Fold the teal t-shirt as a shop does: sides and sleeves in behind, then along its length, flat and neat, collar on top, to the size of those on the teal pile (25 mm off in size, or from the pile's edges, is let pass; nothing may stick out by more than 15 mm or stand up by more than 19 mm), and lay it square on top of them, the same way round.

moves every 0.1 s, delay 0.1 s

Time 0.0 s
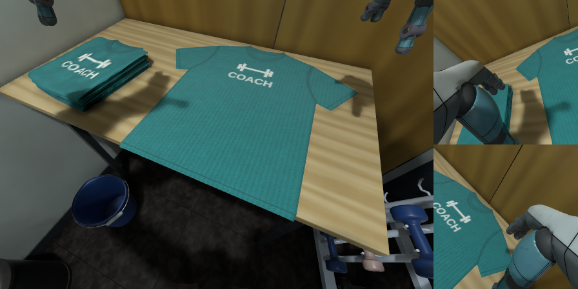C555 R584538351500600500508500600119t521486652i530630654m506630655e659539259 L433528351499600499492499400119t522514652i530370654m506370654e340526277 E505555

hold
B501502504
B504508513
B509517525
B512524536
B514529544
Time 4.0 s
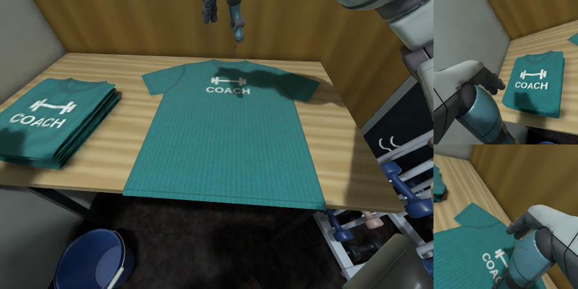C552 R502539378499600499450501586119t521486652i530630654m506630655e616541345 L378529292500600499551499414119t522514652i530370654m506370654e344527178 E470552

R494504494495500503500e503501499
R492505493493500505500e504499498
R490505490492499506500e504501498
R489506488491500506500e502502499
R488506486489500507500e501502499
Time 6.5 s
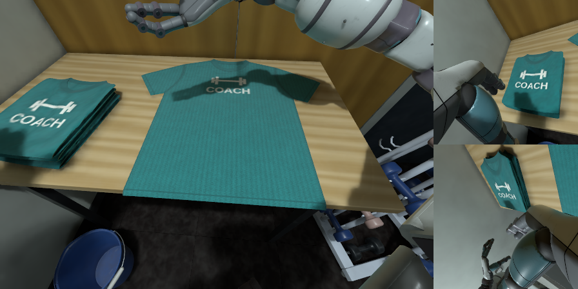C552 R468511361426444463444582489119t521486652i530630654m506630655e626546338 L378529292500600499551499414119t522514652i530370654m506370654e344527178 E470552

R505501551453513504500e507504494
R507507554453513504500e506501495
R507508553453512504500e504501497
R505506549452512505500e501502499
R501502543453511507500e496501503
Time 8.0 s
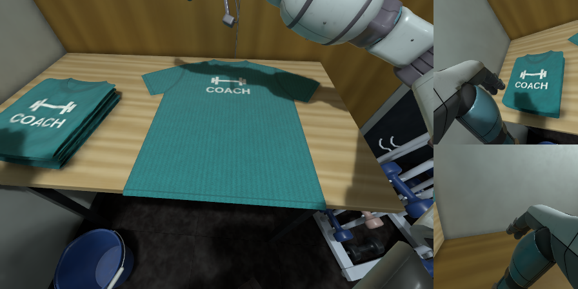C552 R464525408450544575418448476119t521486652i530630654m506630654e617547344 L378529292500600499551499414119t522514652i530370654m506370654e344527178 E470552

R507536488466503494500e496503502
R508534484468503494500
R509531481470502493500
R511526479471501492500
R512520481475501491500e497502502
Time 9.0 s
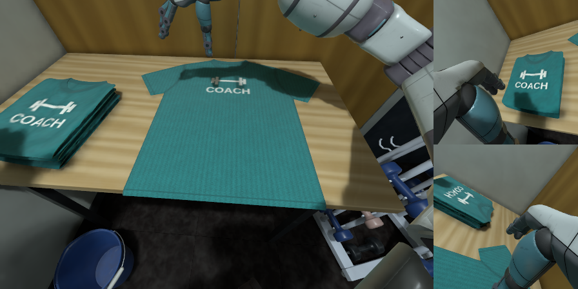C552 R478554392479598506406478526119t521486652i530630654m506630654e612548347 L378529292500600499551499414119t522514652i530370654m506370654e343527178 E470552

R515497510501499491500
R514497510502500491500
R513497509502500492500
R511496507501500494500e495499503
R510497506501500495500e494502503
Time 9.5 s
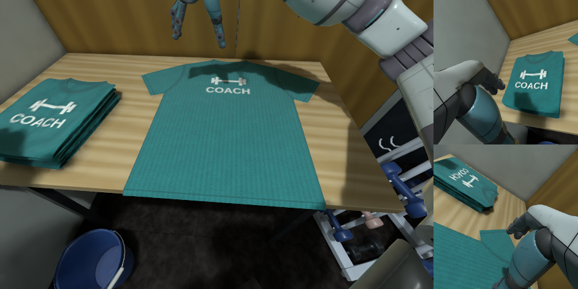C552 R486553397494600508403492525119t521486652i530630654m506630654e610546348 L378529292500600499551499414119t522514652i530370654m506370654e343527178 E470552

R508498505501499495500
R506498504501499496500
R504499502
R502499501
hold
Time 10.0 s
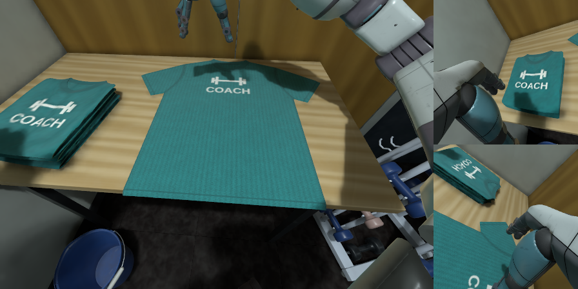C552 R490551399500600509403498524119t521486652i530630654m506630654e609546349 L378529292500600499551499414119t522514652i530370654m506370654e344527178 E470552

hold
R500500501
R499501503500500499500t500503501i500497501m500496500 L503500501500503500500t500497501i500503501m500504500
R499502506t500507501i500493501m500493500 L506500501500506500500t500493501i500507501m500507500
R498502509t500510501i500490501m500490500 L509501502500507500500t500490501i500510501m500510500
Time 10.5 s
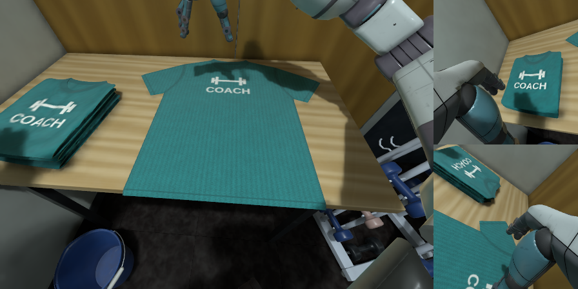C552 R490552400501600509403499524116t522490653i530626655m506626654e608546349 L379529292500600499547499412116t522510653i530374655m506374654e343527179 E470552

R498503511t500510500i500490500m500490500 L510501502500508500500t500490500i500510500m500510500
R497503512t500510500i500491500m500489500 L512501502500510500500t500490500i500509500m500511500
R497504512500499500500t500510500i500491500m500489500 L513502503500511500500t500490500i500509500m500511500
R497504513t500511500i500490500m500489500 L514503503500512499500t500490500i500510500m500511500
R497505515t500511500i500490500m500490500 L515504503500513499500t500489500i500510500m500510500
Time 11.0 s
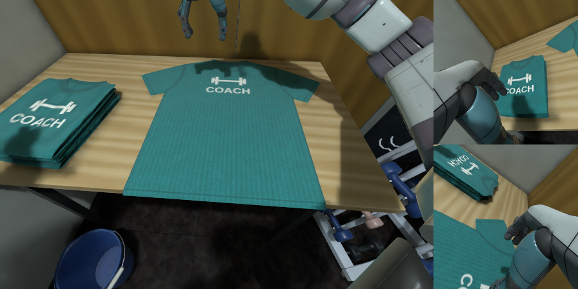C552 R489554407501600508403499523082t522507653i530609655m506609654e604547351 L386530294499600499529499404082t522494653i530391655m506391654e343529180 E470552

R497505515t500511500i500490500m500490500 L517505502500514500500t500489500i500510500m500510500
R497506516500499500500t500510500i500490500m500489500 L519506503500514500500t500489500i500510500m500511500
R497507516t500510500i500489500m500489500 L520508503500515499500t500490500i500511500m500511500e500502502
R496508516t500508500i500495500m500495500 L520509503500516499500t500491500i500505500m500505500
R496508517501499500500t500502500i500495500m500496500 L521510503501517499500t500498500i500505500m500504500
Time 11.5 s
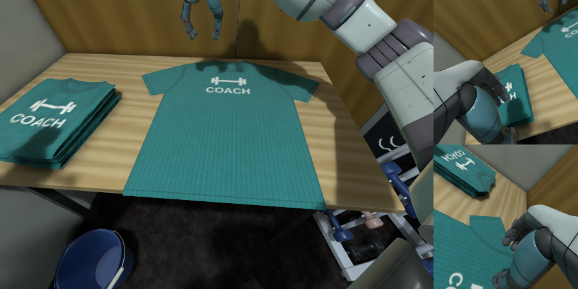C552 R487557415501600508402499522050t522523653i530593655m506593654e599549353 L396534295499600499501499400050t522477653i530407655m506407654e343531182 E470552

R497509517t500502500 L523512503500517499500t500498500
R497509517i500496500 L524513503500518500500i500504500
R496510517500499500500t500511498i500492498m500496499 L524514503500518500500t500490498i500508498m500504499
R496511517t500502500i500500499m500499500 L525515503500518499500t500499500i500500499m500501500
R497511517i500503500 L526517503500519499500i500497500m500499500
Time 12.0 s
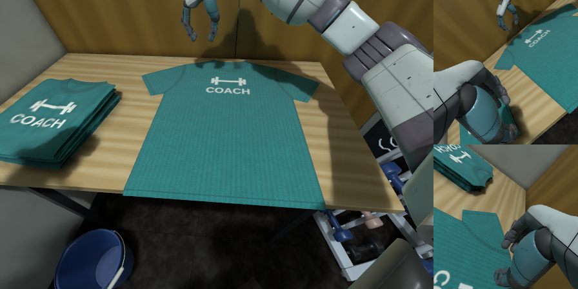C552 R485563425501600508402499520038t522529652i530586654m506589654e593550355 L409541297499600500468499405038t522471652i530414654m506411654e343535187 E470552

R497512517501499500500 L527518503500519499500e500509514
R497512517t500498500m500501500 L527518502500519499500m500499500
R497512516500499499500 L527519502500519500500
R497512515500499499500 L527520503500519500500
R497513515e492500502 L527521503500519499500
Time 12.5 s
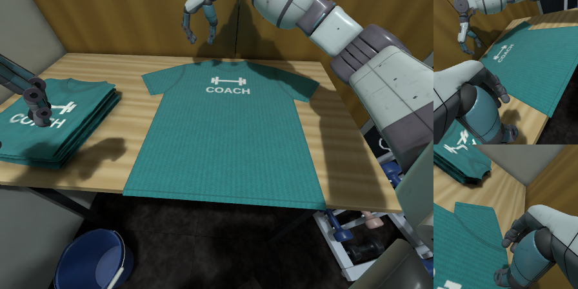C552 R483569434501600508402500519044t521526653i530591654m506590654e586552357 L424551298499600500436499423045t522475653i530409654m506409654e343541197 E470552

R498513515501499500500 L528521503500518499500
R498512514 L528521502500518500500
R498512513500499500500 L527521502500518500500
R498513513500499500500 L526521502500518499500e507513526
R498513512 L526521502499517499500e507512526
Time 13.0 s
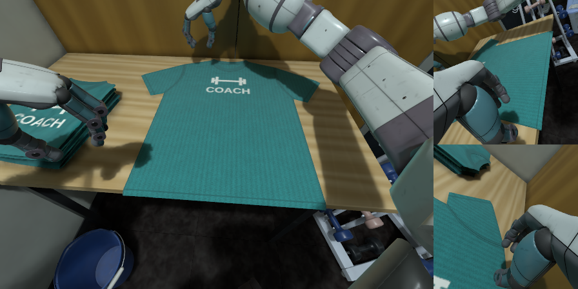C552 R482576441501600508401500517044t521525653i530591654m506591654e581553358 L439563299500600500413500450045t522475653i530409654m506409654e346549211 E470552

R498512511 L526520502500517500500
R499512511501499500500 L525520502500516500500
R499512510 L524520501500515500500
R499513509500500500500 L523520501500514500500
R499512508 L523521501500513500500
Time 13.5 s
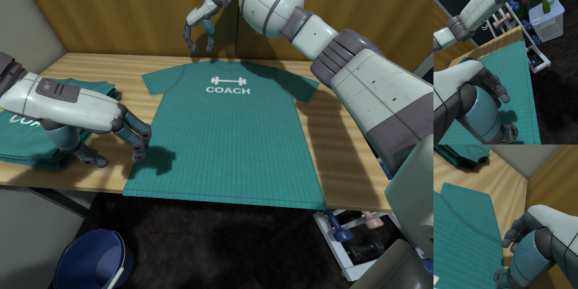C552 R481583447501600508401500516044t521525653i530591654m506591654e576555359 L453574300500600500402500478045t522475653i530409654m506409654e351557225 E470552

R499512507 L522523501500512500500
R499511507 L521522501500511500500e510513518
R499511506 L519522500500510499500e510512516
R500510505 L517520500500509499500
R500510504 L516519500500508500500
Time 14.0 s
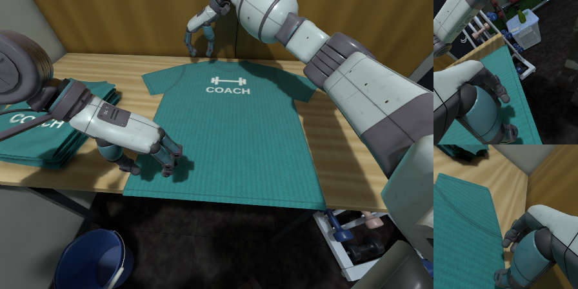C552 R481589451501600508401500516044t521525653i530591654m506591654e573557359 L464586300500600500400500499045t522475653i530409654m506409654e357565235 E470552

R499507504 L514515501500507500500
R500506503 L512513500500506500500
R500504502 L506507499
R499501500 L502502500500501500500
hold
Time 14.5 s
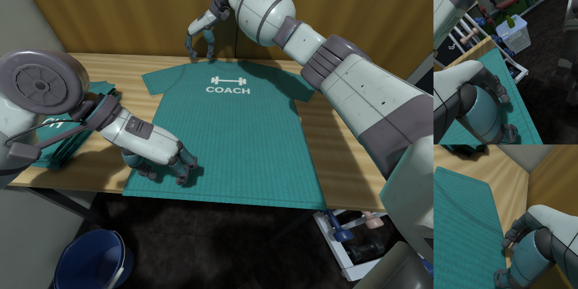C552 R481592452501600508401500516044t521525653i530591654m506591654e571558359 L469591301500600500400500507045t522475653i530409654m506409654e360569240 E470552

hold
R500502500 L499502500
R498505500499499500500 L499504499
R497506500499498501500 L498506499500500499500
R496507500499498501500 L498507499
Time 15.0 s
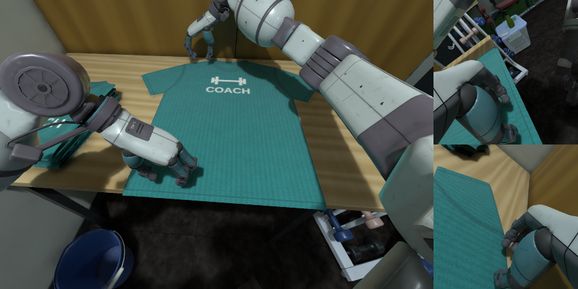C552 R480593452500600508401499515045t521525653i530591654m506591654e570558359 L469593300501600500400501507045t522475653i530409654m506409654e360570238 E470552

R497508500499499501500 L498508499
R497508499499499501500 L498507498
R498507499499499501500 L498506499501500499500
R498505500499499501500 L498505499
L499503499
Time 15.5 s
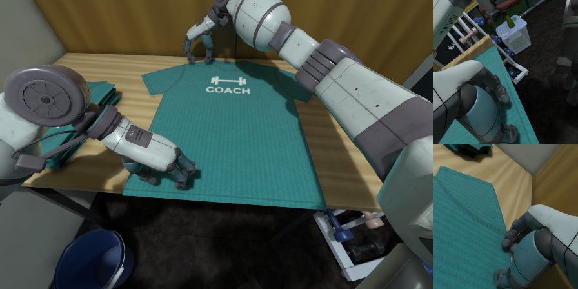C552 R478597452498600506401498513045t521525653i530591654m506591654e568560359 L468596300502600501400502507045t522475653i530409654m506409654e359572235 E470552

hold
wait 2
R500501500 L500501500
R500503500 L500502500
R500504500 L500503500
R499503500 L500503500
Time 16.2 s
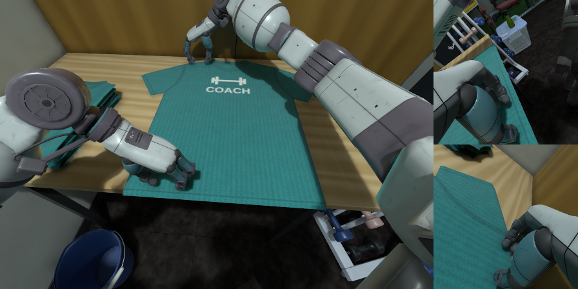C552 R478598452498600506401497513045t521525653i530591654m506591654e568561359 L468597300502600501400502507045t522475653i530409654m506409654e359573235 E470552

R499503500 L500503500
R500503500 L500502500
R500504500 L500502500
L500503501
L500503501
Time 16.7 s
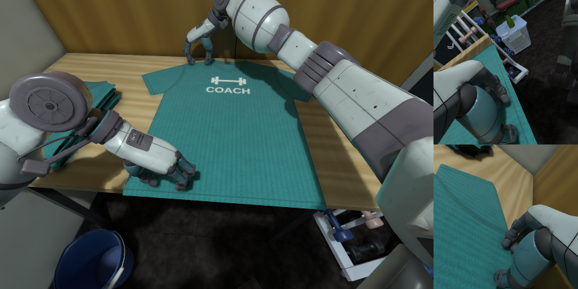C552 R478598452498600506401498513045t521525653i530591654m506591654e568561359 L468599300502600501400502507045t522475653i530409654m506409654e359574235 E470552

L500503501
L500503500
Rt500500501 L500503500
L500502501
L500502501
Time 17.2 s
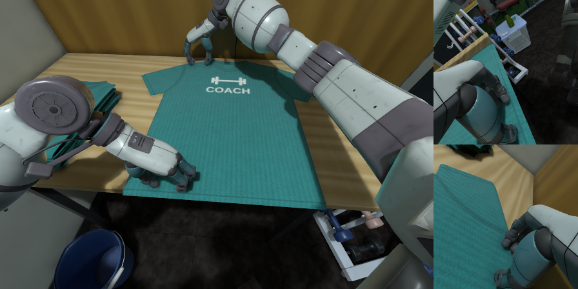C552 R478598452498600506401498513045t521525653i530591654m506591654e568561359 L468600300502600501400502507045t522475653i530409654m506409654e359574235 E470552

R501505501t501500500
hold
Rt501500500
R500505500
L500501501
R500504501500500500500 L500502501t499500500
R500504501500500499500
R500505500500500498500 L500502500
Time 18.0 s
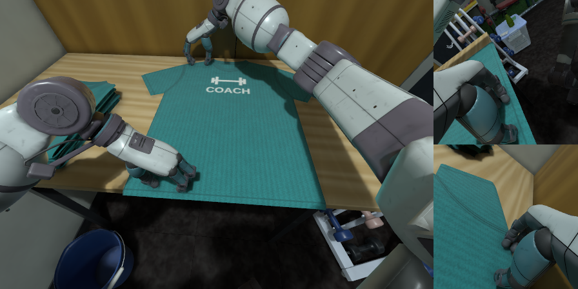C552 R478598452499600506401499513044t521526653i530591654m506591654e567561359 L468601300502600501400502507045t522475653i530409654m506409654e359575235 E470552

R500504500499500498500 L500503500
R500504501
hold
hold
hold
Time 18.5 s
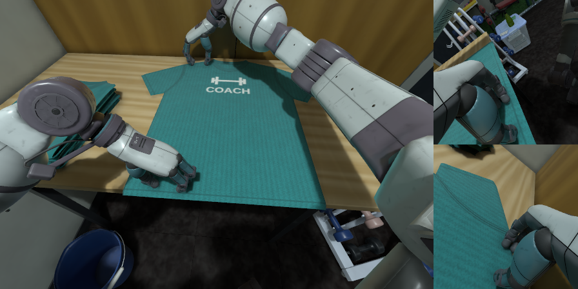C552 R478599452501600505401500512045t521525654i530590654m506591654e566560359 L468601300501600501400501507045t521475653i530409654m506409654e359574235 E470552

R501505500
hold
Rt501500499i501500501 L500503501
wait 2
R501505501i501501500
Rt500500501 Lt501500500
hold
Rt499500500
R501505500500500500500t499500500 L500503501499500500500
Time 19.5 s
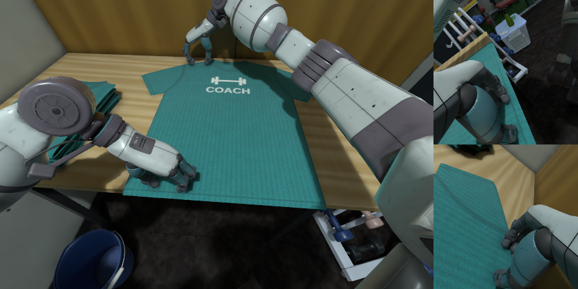C552 R478599452500600505401500513044t522525653i530590655m506591654e566560359 L468601300501600501400501507045t521475653i530409654m506409654e359574235 E470552

Ri500501500 L500503501499500501500i501500500
R501505501500500500500
L500503500500500500500t500500501i501500501
R501506501 Li500500501
hold
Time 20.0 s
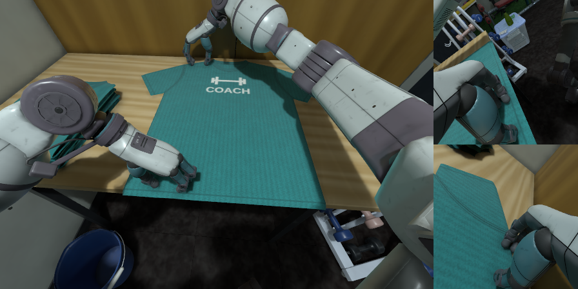C552 R478599452500600505401499513045t521525653i530590654m506591654e567561359 L468601300500600500400500507045t521475654i530410655m506409654e360574236 E470552

R501505501 L499504501
Ri499501501 Lt500500499
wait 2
R501506501500500500500i500502500 Li500499500
hold
Rt500502500i500497500m500499500 Lt500499500i500504499m500501500
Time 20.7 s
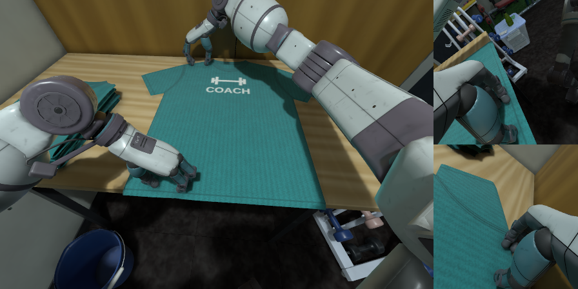C552 R478599452499600505401499513044t521525653i530590655m506591654e567561359 L468601300500600500400500507045t521475653i530410655m506409654e360574236 E470552

Rt500505500i500494500m500495500 Lt500496500i500506499m500504500
Li500506500
R501505501t500505500i500493499m500495500 Lt500496500m500504500
Rt500505500i500493500m500495500 Lt500496500i500504500m500504500
Rm500495500 Lt500496500i500506500m500504500
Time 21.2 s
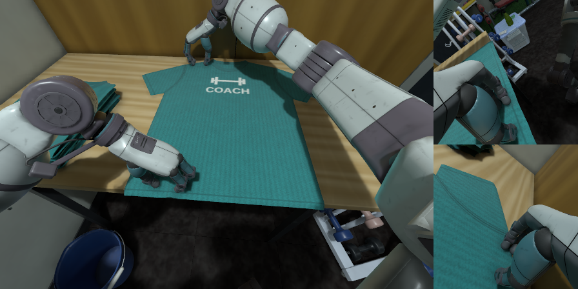C552 R478599452500600505401499513035t521529653i529584655m506585654e567561359 L468601300500600500400500507037t521472653i530415655m506414654e360574236 E470552

R500506501t500505500i500495500m500495500 Lt500496500m500504500
Rt501506500i500493500m500495500 Lt500496500i500506500m500504500
Rt501506500i500493500m500495500 Lt500495500i500506499m500504500
R501506502t501506500i500493500m500495500 Lt500495500i500506499m500504500
Rt500506499i500492499m500495500 Lt500495500i500506500m500504500
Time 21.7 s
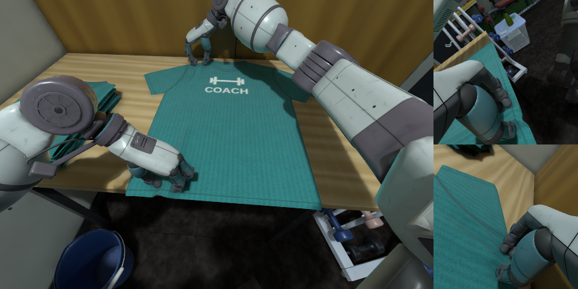C552 R477598452499600505401499513021t521535654i529576655m506576654e567561359 L468601300500600500400500507025t521467653i530423654m506420654e360574236 E470552

R501505501t500507499i500492499m500495500 Lt500495500m500504500
Ri500493499m500495500 Lt500494500i500505500m500504500
R501505501t500505500i500494500m500495500 Lt500494500i500506500m500504500
Rt500505500i500494500m500495500 L499503500t500494500i500506500m500504501
R501506501t500505500i500494499m500495500 Lt500494500i500506500m500504501
